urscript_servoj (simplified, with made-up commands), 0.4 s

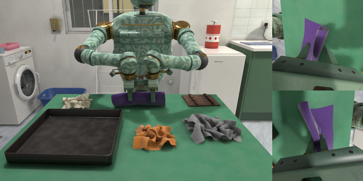R joints 81 17 -82 85 125 -119 16, 457 -46 59, -25 1 -97, -97 -3 25, 15. L joints 72 18 -69 88 127 -136 30, 458 71 65, -24 2 -97, 97 4 -24, 50. Torso joints 282. Base. Camera 1461 57 479, -93 -7 -36, -7 100 -1
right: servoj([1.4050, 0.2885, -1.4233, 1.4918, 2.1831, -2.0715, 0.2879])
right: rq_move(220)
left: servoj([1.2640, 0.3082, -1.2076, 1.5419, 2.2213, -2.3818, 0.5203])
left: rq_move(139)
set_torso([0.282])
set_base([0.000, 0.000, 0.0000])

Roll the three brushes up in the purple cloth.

right: rq_move(238)
left: servoj([1.2522, 0.3114, -1.2072, 1.5506, 2.2071, -2.3753, 0.5181])
